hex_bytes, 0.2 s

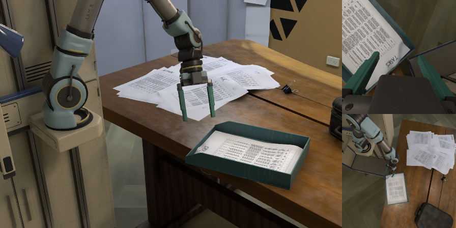R 65 629 1251, 11 90 -43, -97 0 -25, 80. Camera 1520, -2 44 90, 100 4 0

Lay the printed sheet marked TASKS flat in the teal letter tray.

done
